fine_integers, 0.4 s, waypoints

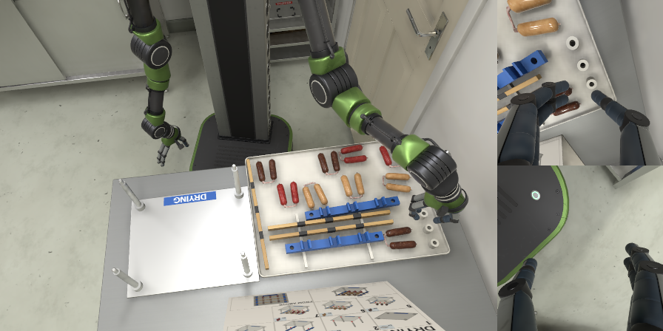R 146 -272 413, 14 -10 -99, 81 -57 17, 126, tips 0 -75 146, 12 74 147, -12 74 147. L 519 631 862, -3 0 -100, 28 96 -1, 33, tips 0 25 146, 12 -25 147, -12 -24 146. Base. Camera 959 277 1820, -49 -13 -87, -15 99 -6
14603,-27186,41256,26516,13777,1201,12610,0,-7494,14555,1151,7370,14671,-1152,7370,14671,51880,63123,86170,-4366,-30822,138,3258,0,2524,14550,1151,-2454,14658,-1151,-2434,14646,0,0,0

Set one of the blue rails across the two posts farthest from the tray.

14604,-27191,41252,26521,13778,1217,12610,0,-7483,14560,1151,7360,14675,-1152,7360,14675,52418,65258,84924,-5734,-31149,75,3215,0,2460,14547,1151,-2458,14653,-1151,-2439,14641,-6,-14,1
